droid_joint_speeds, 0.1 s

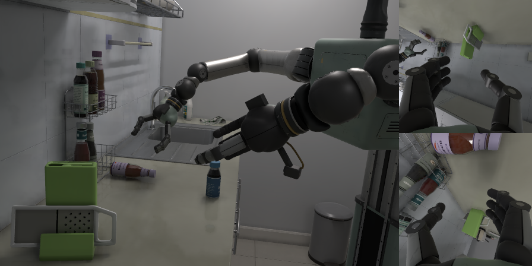R joints 109 86 -121 109 -36 -1 -45, 580 -416 166, 61 27 -74, -76 47 -46, 82, tips 0 -50 145, 23 49 147, 0 49 147, -23 49 147. L joints 97 88 -92 122 -36 16 3, 545 254 319, 53 -67 -52, 72 68 -14, 60, tips 0 40 145, 23 -37 146, 0 -38 147, -23 -38 146. Torso joints 820. Base. Camera 755 886 502, -26 -94 -22, -96 26 6

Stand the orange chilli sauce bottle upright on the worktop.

[0.05, -0.39, 0.05, -0.44, -0.70, 0.34, -1.50, 0.23, 0.000, 0.000, 0.000, 0.000, 0.000, 0.000, 0.000, 0.000, 0.000, 0.000, 0.000, 0.000, 0.00, 0.00, 0.00, 0.00, 0.00, 0.00, 0.00, 0.52, 0.000, 0.000, 0.000, 0.000, 0.000, 0.000, 0.000, 0.000, 0.000, 0.000, 0.000, 0.000, 0.000, 0.000, 0.000, 0.00]
